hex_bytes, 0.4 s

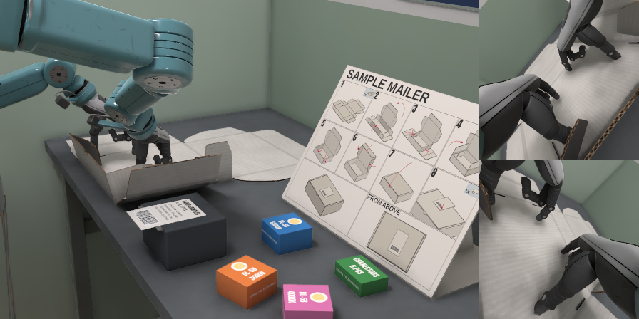R -185 521 1272, 0 100 1, 45 -1 89, 75, tips 15 -15 122, 15 106 123, 6 44 75. L -288 497 1362, 0 100 0, -97 0 -26, 49, tips 15 -3 124, 15 -91 125, 6 -43 74. Base. Camera 533, 0 36 93, 100 0 0

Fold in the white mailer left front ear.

80080080080080080060481282980D80D7A681C8008008008AD8BE7BA80A8108527CB800800800800800800800800800800800800
